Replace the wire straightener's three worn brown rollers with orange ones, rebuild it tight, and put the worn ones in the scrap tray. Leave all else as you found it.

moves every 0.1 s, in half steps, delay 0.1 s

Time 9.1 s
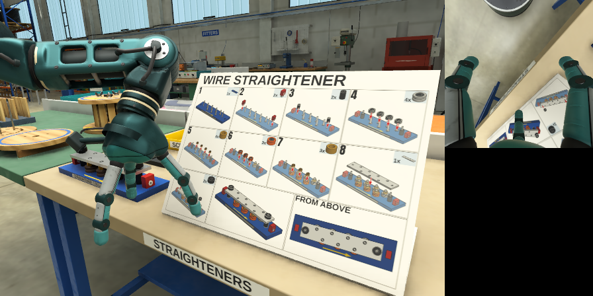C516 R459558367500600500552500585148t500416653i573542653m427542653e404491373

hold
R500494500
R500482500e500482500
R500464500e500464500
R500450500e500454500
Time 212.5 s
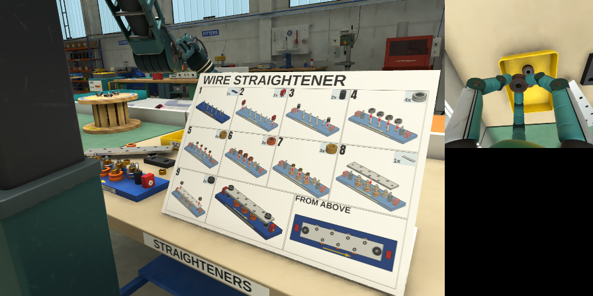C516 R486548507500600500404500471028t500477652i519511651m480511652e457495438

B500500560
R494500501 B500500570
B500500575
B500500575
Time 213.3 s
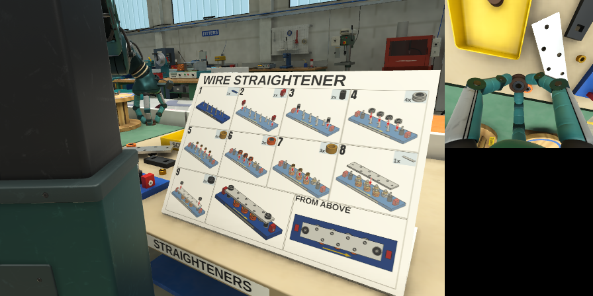C516 R430548514500600500420500439028t500477652i519511651m480511652e429495439

B500500521
R504500500 B501500503
R506500501 B502500482
B502500462
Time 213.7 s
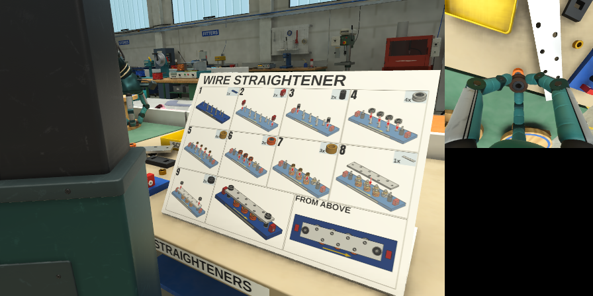C516 R419548513500600500425500434028t500477652i519511651m480511652e423495438

R506500503500502502500 B503500445
R504500500 B504500436
B504500434
B504500440
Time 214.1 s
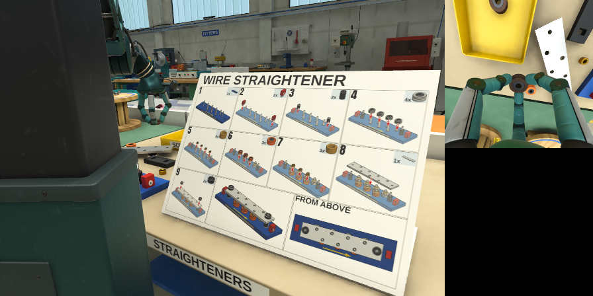C516 R441548516499600500416499445028t500477652i519511651m480511652e434495441

B503500452
B502500470
hold
R494498499500498498500
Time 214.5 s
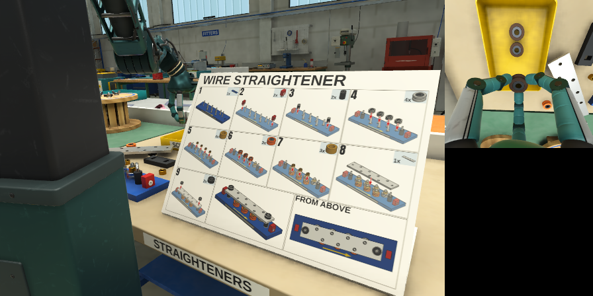C516 R463548515499600500409499458028t500477652i519511651m480511652e446495442

hold
R498500500m518488490
hold
hold
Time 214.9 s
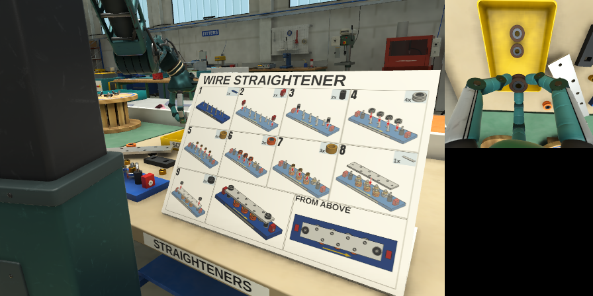C516 R462548515500600500410500457028t500477652i519511651m480511652e446495442

hold
Rm518488490
Rm518488490
Rm518488490
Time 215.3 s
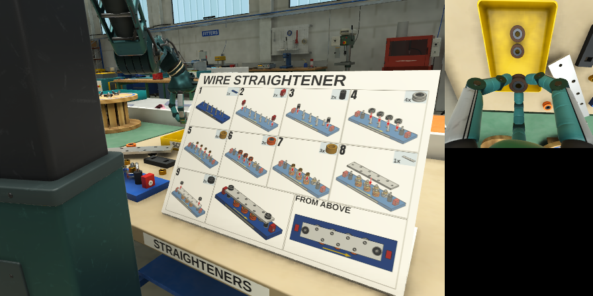C516 R463548515500600500410500457028t500477652i519511651m480511652e446495442

R500500500m518488490
R502510500m518488490
R506526499m518488490
R508546499500502500500m518488490
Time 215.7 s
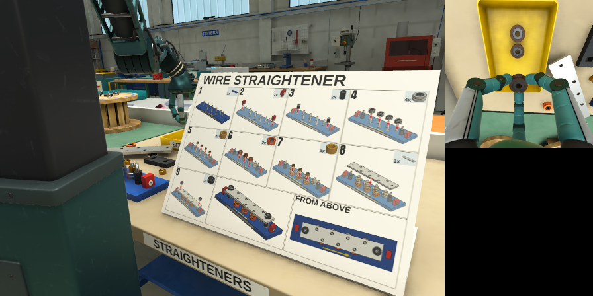C516 R463550515500600500410500457028t500477652i519511651m480511652e446495442

R510560499m518488490
R506562499m518488490
R504556498i484491493m518488490
R500546500m518488490
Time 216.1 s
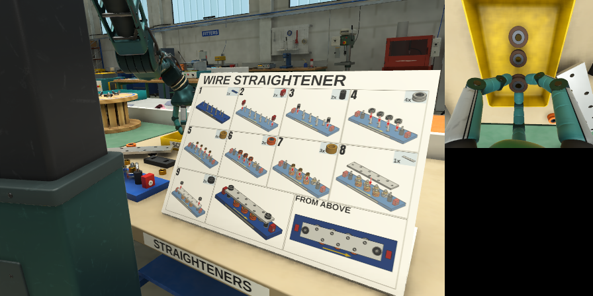C516 R464561515500600500409500458028t500477652i519511651m480511652e446495442

R500536500m518488490
R500522500m518488490
R500510500i484491492m518488490
Rm518488490
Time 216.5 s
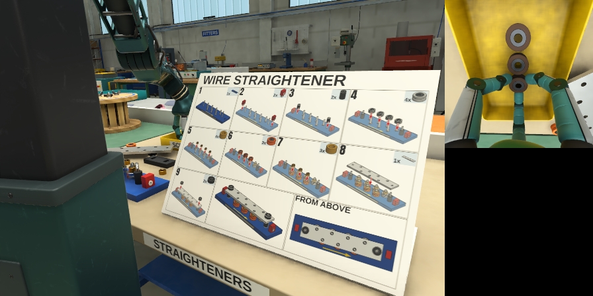C516 R464568515500600500409500458028t500477652i519511652m480511652e447493444

Rm518488490
Rt500512495i486493494m516489492
Rt500505498i494497498m507495497
Rt500499500i501500500m499500500
Rt500499500
Rt500499500i501501500m499501500
R500492500t500498500i502501500m499501500
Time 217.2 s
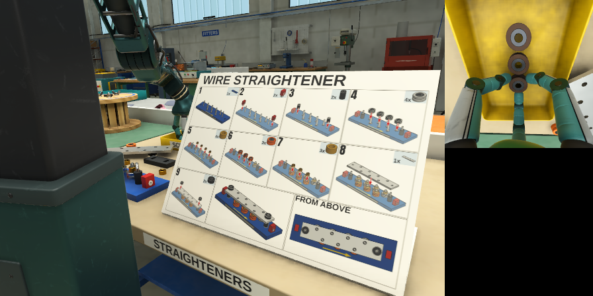C516 R464568515500600500409500458032t500475652i520512652m478512652e447493444

R500482500t500496500i504503500m496502500
R500460500t500493500i506504500m494503500
R498440500t500495500
R486424500500498500500
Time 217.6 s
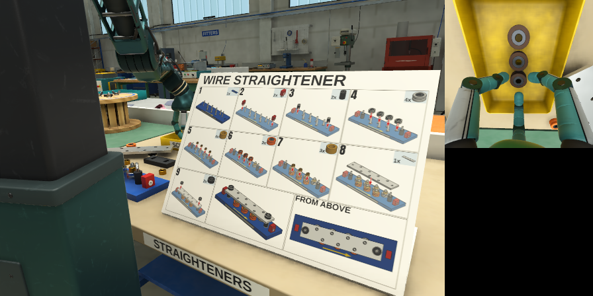C516 R464562515500600500409500458043t500470652i525514652m474515652e446494443

R470420499500492500500i502501500
R442442500498482500500
R417470501498474500500
R403490501498472500500
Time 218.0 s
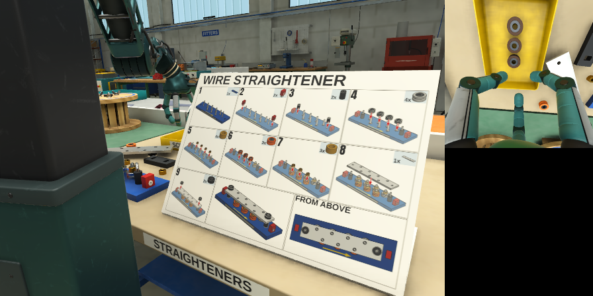C516 R456549515500600500413500450047t500468652i527516652m472516653e444496441

R401498501500472500500
R399500501500470500500
R399500501500470500500
R401500501500470502500
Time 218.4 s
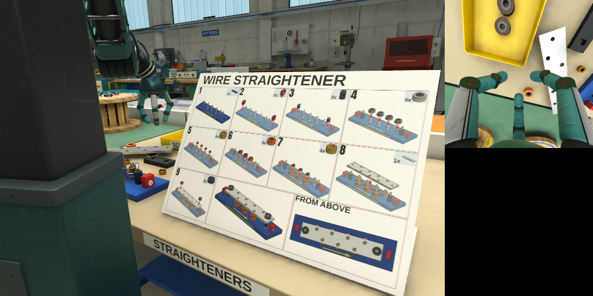C516 R436548515501600500425501433047t500468652i528516652m472516653e435497439

R403504501500470502500
R415522503500474500500
R431544502500480500500
R460550500500488502500
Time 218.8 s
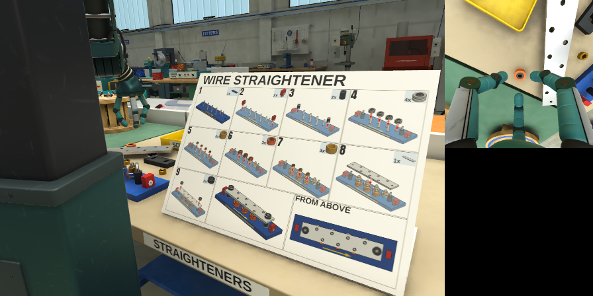C516 R417551516501600500440500420047t500468652i528516652m472516653e427495439

R482540500
R498522500
R502508500502500500500
R502502500
